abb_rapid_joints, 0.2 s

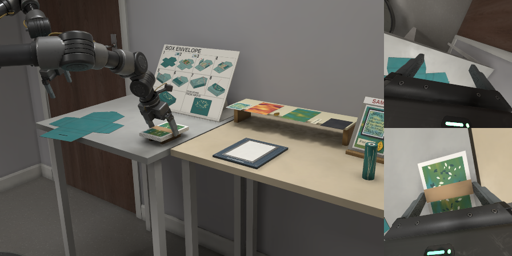R joints 93 20 -118 61 -44 7 -68, 741 -209 38, 38 19 -91, 44 -90 0, 110. L joints 118 31 -127 133 -75 -11 135, 460 313 121, 26 26 -93, 72 58 37, 110. Torso joints 683. Base. Camera 222 -1683 576, 37 87 -33, 91 -40 -3
T_ROB_R: MoveAbsJ [93.2,20.2,-118.0,61.4,-43.5,6.7,-68.1], vmax, fine, tool0;
T_ROB_R: g_MoveTo 110.0;
T_ROB_L: MoveAbsJ [117.6,31.5,-127.2,132.6,-75.4,-10.9,134.7], vmax, fine, tool0;
T_ROB_L: g_MoveTo 110.0;
Set_torso [682.9];
Set_base [0.0,0.0,0.0];

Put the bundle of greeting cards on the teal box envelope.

T_ROB_R: MoveAbsJ [93.2,20.2,-118.0,61.4,-43.6,6.8,-68.1], vmax, fine, tool0;
T_ROB_R: g_MoveTo 97.0;
